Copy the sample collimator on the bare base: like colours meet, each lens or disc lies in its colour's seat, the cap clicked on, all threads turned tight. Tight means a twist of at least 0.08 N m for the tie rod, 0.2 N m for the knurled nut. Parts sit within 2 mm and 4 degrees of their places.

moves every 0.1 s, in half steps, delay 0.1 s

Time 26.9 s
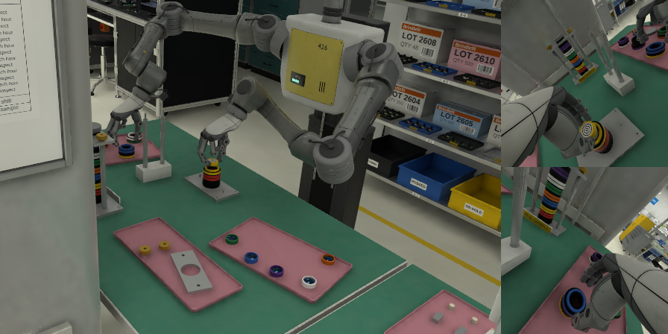C525 R412673650500600500420500440060t512512634i526588636m506589636r489543571e436586746 L487664606500600500582500558027t515472634i526429635m506429635r489453560e571637561

Lt500486497
Lt500485496
Lt500485496
Lt500485496
R504496499 L504498499t500486496i498508498
R506496498 L506498498t500486496
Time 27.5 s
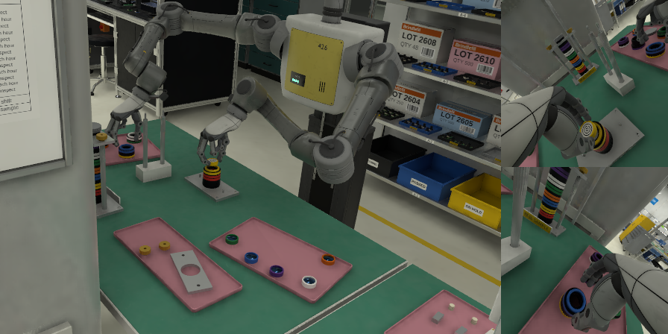C525 R412673650500600500420500440060t512512634i526588636m506589636r489543571e436586746 L487664606500600500582500558027t515472634i526429635m507429635r489453560e571637561

L506498498t500486497
Lt500486497
Lt500486497
Lt500486497
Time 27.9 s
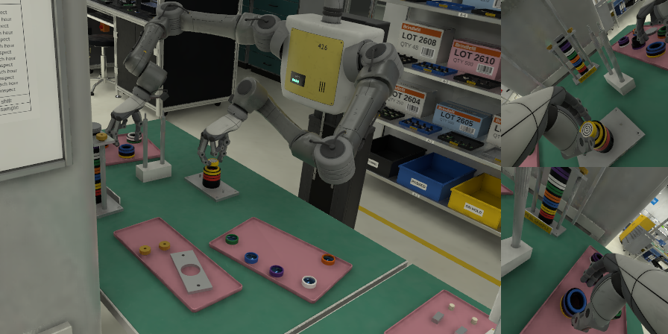C525 R412673650500600500420500440060t512512634i526588636m506589636r489543571e436586746 L488664605500600500582500558027t515472634i526429635m507429635r489453560e571637561

R502504499t500501500m500499500 L502502499t500486497
R504514499t500505499i500498499m500497499r500500499 L502512499t500485497
R504524499t500501500i500499500m500498500r500500501 L502516499t500485496
R504532500t500501500 L502514499t500485496
